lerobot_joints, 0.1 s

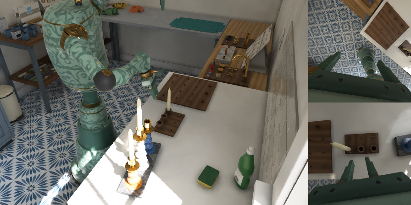R joints 66 57 -83 122 -160 98 52, 428 -261 173, 36 -10 -93, -25 -97 0, 34. L joints 133 42 -116 77 161 -124 74, 482 307 493, 1 0 -100, 0 -100 0, 110. Torso joints 512. Base. Camera 391 -1401 945, 2 81 -59, 100 -2 1
{"right_j1.pos": 66.3, "right_j2.pos": 57.0, "right_j3.pos": -82.8, "right_j4.pos": 121.8, "right_j5.pos": -160.5, "right_j6.pos": 98.3, "right_j7.pos": 51.6, "right_grip.pos": 31, "left_j1.pos": 133.0, "left_j2.pos": 41.8, "left_j3.pos": -115.7, "left_j4.pos": 77.2, "left_j5.pos": 161.1, "left_j6.pos": -123.8, "left_j7.pos": 74.3, "left_grip.pos": 100, "t1.pos": 511.8, "forward.pos": 0.0, "left.pos": 0.0, "turn_left.pos": 0.0}

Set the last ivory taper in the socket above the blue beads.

{"right_j1.pos": 64.9, "right_j2.pos": 50.6, "right_j3.pos": -84.2, "right_j4.pos": 117.5, "right_j5.pos": -162.9, "right_j6.pos": 96.6, "right_j7.pos": 51.2, "right_grip.pos": 31, "left_j1.pos": 133.0, "left_j2.pos": 41.8, "left_j3.pos": -115.7, "left_j4.pos": 77.1, "left_j5.pos": 161.1, "left_j6.pos": -123.8, "left_j7.pos": 74.3, "left_grip.pos": 100, "t1.pos": 511.8, "forward.pos": -0.1, "left.pos": -0.1, "turn_left.pos": 0.0}
